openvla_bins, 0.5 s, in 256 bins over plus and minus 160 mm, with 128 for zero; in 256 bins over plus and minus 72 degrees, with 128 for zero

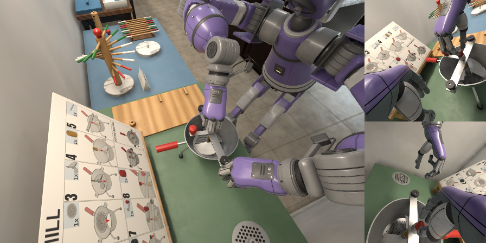R 102 11 543, 0 56 83, -17 81 -56, 15, tips 15 31 125, 24 61 126, 6 61 125, -10 40 66. L 147 149 430, -1 56 83, 95 26 -17, 35, tips 15 -22 124, 23 -72 126, 6 -71 125, -10 -40 66. Base. Camera 1448, 0 -56 -83

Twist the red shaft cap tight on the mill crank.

129 134 135 128 128 128 50 128 131 128 128 128 128 128 128 128 128 128 128 128 128 128 128 128 128 92 128 128 128 128 128 128 128 128 128 128 128 128 128 128 128
